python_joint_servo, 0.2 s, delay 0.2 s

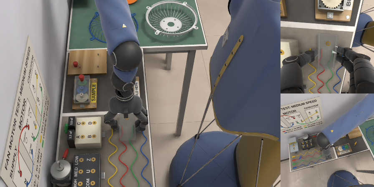R joints 110 3 -107 123 -65 9 23, 481 152 24, -2 0 -100, -99 -11 2, 52, tips 0 -38 176, 15 37 178, -15 37 178. Torso joints 561. Base. Camera 403 840 1093, 3 -62 -79, -100 -5 0
arm.servo_j([1.922, 0.044, -1.869, 2.143, -1.143, 0.164, 0.393])
arm.gripper.move(0.052)
arm.move_thumb(0.000, -0.038, 0.176)
arm.move_index(0.015, 0.037, 0.178)
arm.move_middle(-0.015, 0.037, 0.178)
torso.move(0.561)
base.move(0.000, 0.000, 0.000)

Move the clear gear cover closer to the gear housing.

arm.gripper.move(0.062)
arm.move_thumb(0.000, -0.043, 0.176)
arm.move_index(0.015, 0.042, 0.178)
arm.move_middle(-0.015, 0.042, 0.178)
